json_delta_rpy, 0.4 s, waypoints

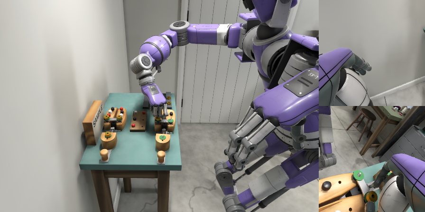R 449 -37 66, 0 0 -100, -55 83 0, 18, tips 17 24 106, 17 70 108, 7 44 74, -10 41 65. L 269 441 332, 0 0 -100, -98 -18 0, 96, tips 15 12 123, 21 -106 124, 4 -106 125, -13 -107 122. Base. Camera 438 709 573, 1 -85 -52, -100 -1 0

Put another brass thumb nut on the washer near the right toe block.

{"right": {"position": {"x": -8.8, "y": -34.0, "z": -3.9}, "rotation": {"roll": -0.2, "pitch": 0.2, "yaw": 30.9}, "thumb": {"thumb_x": 0.1, "thumb_y": 0.0, "thumb_z": 0.0}, "index": {"index_x": 0.0, "index_y": -0.2, "index_z": -0.1}, "middle": {"middle_x": 0.0, "middle_y": 0.0, "middle_z": 0.1}, "ring": {"ring_x": 0.0, "ring_y": -0.8, "ring_z": 0.4}}, "left": {"position": {"x": 0.4, "y": -0.2, "z": -0.1}}, "base": {"forward": 0.0, "left": 0.1, "turn_left": 0.0}}
